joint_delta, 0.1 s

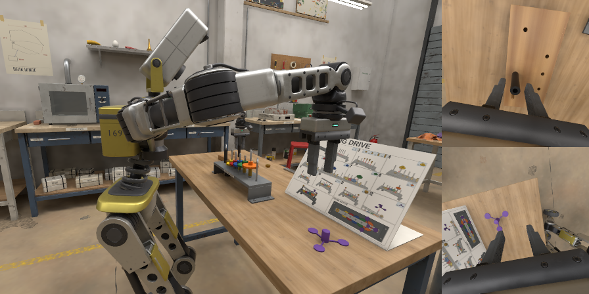R joints 110 51 -99 80 -79 99 -83, 500 -322 246, 0 0 -100, -93 -37 0, 43. L joints 107 72 -121 62 -78 79 -80, 431 580 99, 0 0 -100, -93 -37 0, 38. Torso joints 404. Base. Camera 232 -822 407, 5 97 -22, 100 -5 2

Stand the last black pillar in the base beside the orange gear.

L485499500498504484499500
